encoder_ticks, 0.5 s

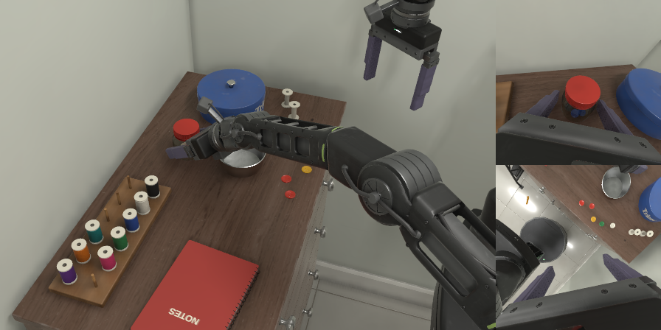R joints 57 -27 38 116 -3 78 105, 333 -320 236, 0 0 -100, 81 -58 0, 110. L joints -44 84 -26 44 -5 14 19, 750 -260 28, 71 -35 -61, -45 -89 0, 86. Torso joints 577. Camera 343 568 833, 22 -69 -69, -95 -31 1
2699,1745,2478,3365,2019,2938,3239,110,1551,3002,1747,2554,1994,2212,2261,86,577

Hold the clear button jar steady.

2699,1746,2478,3365,2019,2938,3239,110,1560,3008,1757,2540,1992,2216,2250,57,577
